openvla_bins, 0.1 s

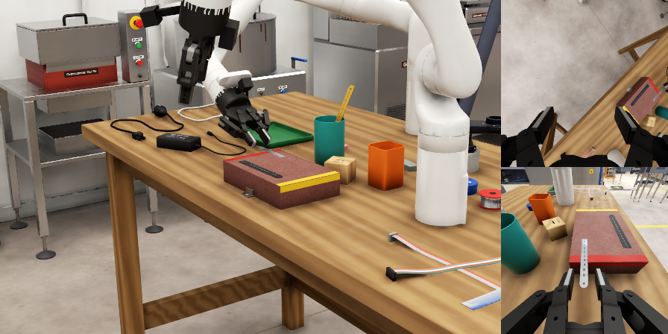R 15 -70 1799, 46 69 -56, -85 18 -49, 32. L -92 -130 1221, -18 82 55, 18 -52 84, 85. Camera 533, -3 -96 -29

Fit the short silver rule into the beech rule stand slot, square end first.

128 132 128 128 128 128 96 128 128 128 128 128 128 255
